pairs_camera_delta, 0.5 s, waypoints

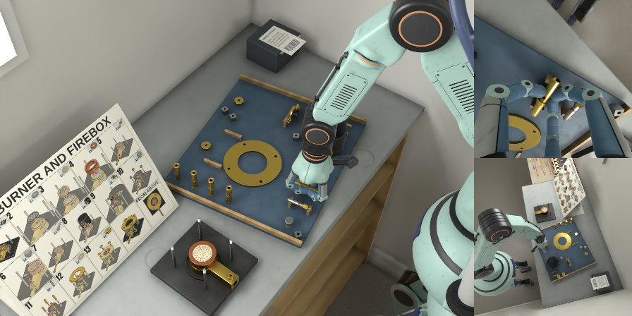R 174 84 1479, 0 62 78, -46 69 -55, 6, tips 0 -21 132, 4 2 133, -6 3 133. Base. Camera 1229, 0 -62 -78

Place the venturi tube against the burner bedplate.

position x=-2 y=-30 z=-44 rotation rx=+0.5 ry=-0.2 rz=+0.7 grip=-5 thumb thumb_x=+0 thumb_y=+8 thumb_z=-3 index index_x=-11 index_y=-6 index_z=-9 middle middle_x=+11 middle_y=-6 middle_z=-8 | base forward=+0 left=+0 turn_left=+0.0
